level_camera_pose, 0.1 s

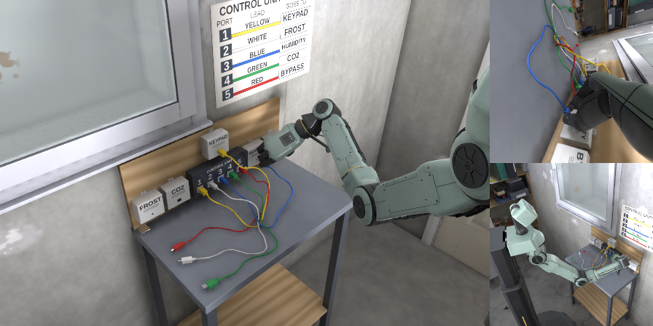R 59 763 1087, -43 77 48, -75 0 -66, 0, tips 21 42 148, 21 70 151, 8 54 76, -13 52 68. Base. Camera 834, -1 58 82, 100 1 0
R515691522457577548425500434000t500500500i500500500m500500500r500500500 B500500500

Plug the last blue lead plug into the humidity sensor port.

R514691523458577548424500435000t501508498i501491497r500499500
